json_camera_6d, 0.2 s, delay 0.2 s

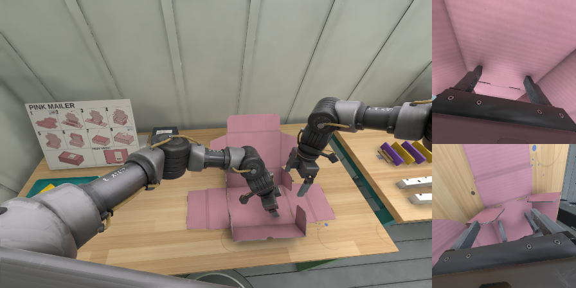R 295 138 680, -7 79 60, 6 61 -79, 110. L 227 233 719, 43 57 70, -6 -76 65, 90. Base. Head 8 49. Camera 714, 0 -65 -76
{"right": {"position": [0.295, 0.138, 0.680], "rotation": [0.995, 0.021, 0.093, 0.061, 0.608, -0.792], "gripper": 0.110}, "left": {"position": [0.227, 0.233, 0.719], "rotation": [-0.901, 0.319, 0.293, -0.057, -0.757, 0.651], "gripper": 0.090}, "base": [0.000, 0.000, 0.000], "head": [0.138, 0.862]}

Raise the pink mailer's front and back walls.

{"right": {"position": [0.300, 0.187, 0.648], "rotation": [0.995, 0.029, 0.091, 0.061, 0.537, -0.842], "gripper": 0.110}, "left": {"position": [0.226, 0.238, 0.725], "rotation": [-0.905, 0.315, 0.285, -0.059, -0.757, 0.650], "gripper": 0.090}, "base": [0.000, 0.000, 0.000], "head": [0.138, 0.862]}
